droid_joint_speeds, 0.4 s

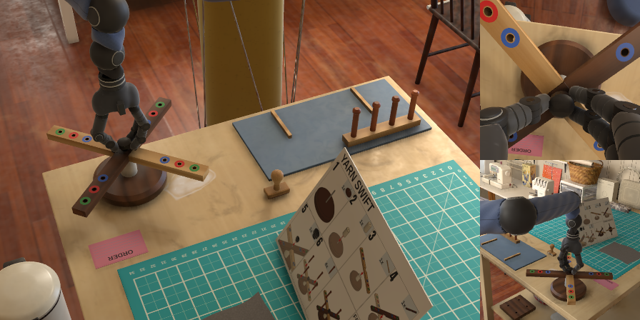R joints 112 50 -118 93 -78 12 23, 808 -436 1037, 1 0 -100, -31 95 0, 23, tips 0 -23 176, 15 21 178, -15 22 178. Torso joints 742. Base. Camera 2104 -316 2163, -72 9 -69, 15 99 -2

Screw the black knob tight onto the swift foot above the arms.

[-0.09, 0.04, 0.16, 0.00, -0.08, -0.07, 1.79, 0.95, 0.000, 0.000, 0.000, 0.000, 0.000, 0.000, 0.000, 0.000, 0.000, 0.000, 0.000, 0.000, 0.000]
